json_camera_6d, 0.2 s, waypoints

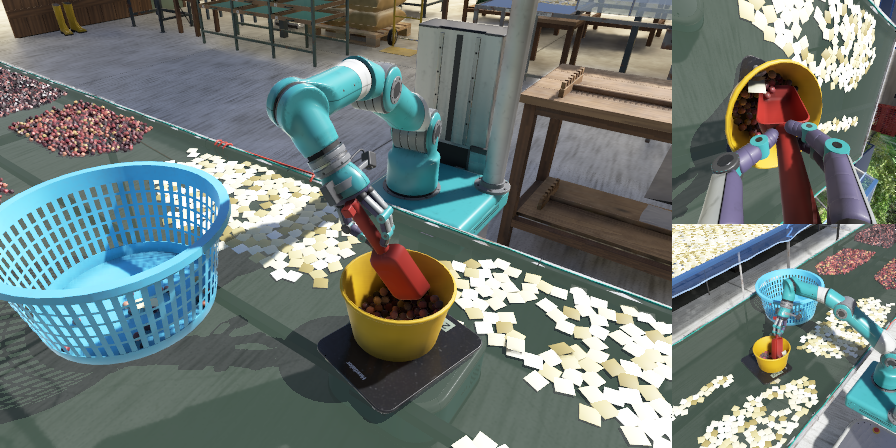R 63 23 753, 52 83 22, 68 -25 -69, 9, tips 0 -12 121, 10 8 121, -10 16 122. Camera 608, -2 -83 -55
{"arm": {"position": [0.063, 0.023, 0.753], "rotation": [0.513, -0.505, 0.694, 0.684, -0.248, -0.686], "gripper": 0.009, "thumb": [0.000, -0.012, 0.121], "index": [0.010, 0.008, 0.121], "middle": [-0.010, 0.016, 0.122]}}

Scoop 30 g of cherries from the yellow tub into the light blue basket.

{"arm": {"position": [0.061, 0.024, 0.750], "rotation": [0.650, -0.564, 0.510, 0.515, -0.166, -0.841], "gripper": 0.000, "thumb": [0.000, 0.006, 0.112], "index": [0.010, 0.004, 0.120], "middle": [-0.010, -0.011, 0.108]}}
